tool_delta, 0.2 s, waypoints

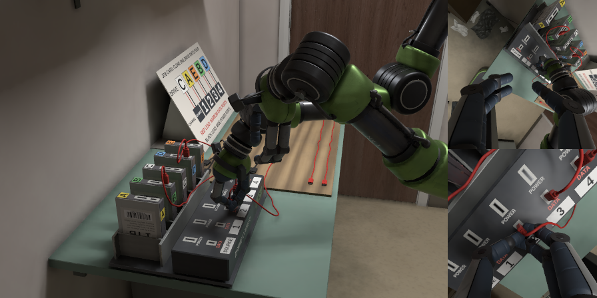R 9 598 976, -1 98 20, 84 -11 54, 0, tips 0 -4 141, 12 9 147, -12 -8 141. L 59 366 787, -19 93 33, -30 -37 88, 31, tips 0 25 146, 12 -24 147, -12 -24 147. Base. Camera 690, -1 43 90, 100 2 0

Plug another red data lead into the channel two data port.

R499501512499499500500t500529479i500466480m500482487 L501501501500500500501t500500500i500500500m500500500 B500500500
